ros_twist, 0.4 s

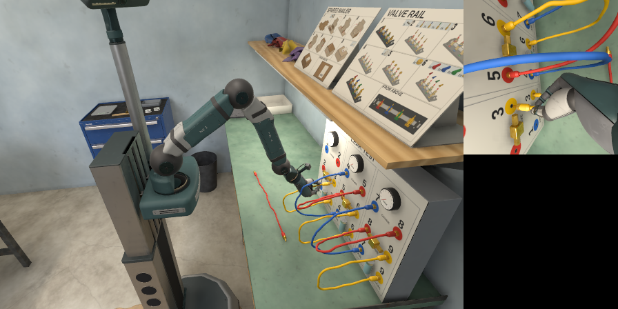R 672 97 186, 84 48 -26, 1 -48 -88, 0, tips 16 40 124, 16 58 126, 7 45 62. Base. Camera 264 -769 909, 3 86 -52, 100 -7 -6

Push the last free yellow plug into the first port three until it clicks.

twist: {linear: {x: 0.017, y: -0.002, z: 0.004}, angular: {x: 0.00, y: 0.00, z: 0.00}}
gripper: {position: 0.000}
thumb: {thumb_x: 0.000, thumb_y: 0.000, thumb_z: 0.000}
index: {index_x: 0.000, index_y: 0.000, index_z: 0.000}
middle: {middle_x: 0.000, middle_y: 0.000, middle_z: 0.000}
cmd_vel: {linear: {x: 0.000, y: 0.000}, angular: {z: 0.000}}
